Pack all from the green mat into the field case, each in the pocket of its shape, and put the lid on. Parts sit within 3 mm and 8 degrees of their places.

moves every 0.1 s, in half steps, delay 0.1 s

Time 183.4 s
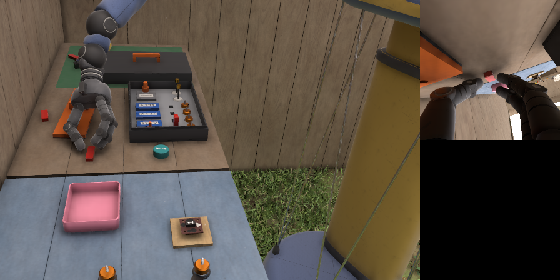C531 R433648475512556418594467491025t500476676i515523678m485524678e486535615

Rt500499501
hold
Rt500502501i500496500m500497500
Rt500504500m500496500
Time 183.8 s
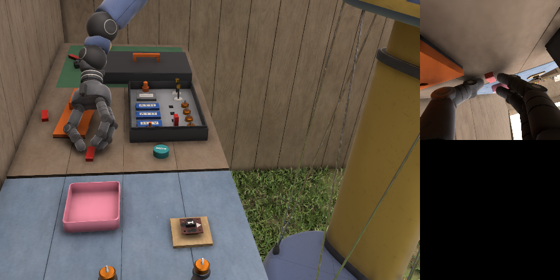C531 R433648475511556418594467491024t500477676i515523678m485523678e486535615

Rt500504500i500495500
Rt500504500i500495500m500496500
Rt500503500i500495500m500496500
Rt500503501i500495500m500496500
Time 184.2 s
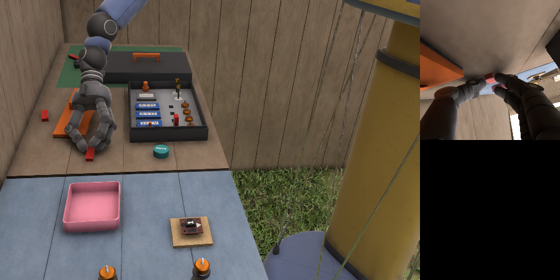C531 R433648475512556418594467491013t500482676i515517678m485519678e487535615

Rt500498501i500501500m500496501
R504500499502500501500m500496500
Ri500500499m500495500
Rm500494500
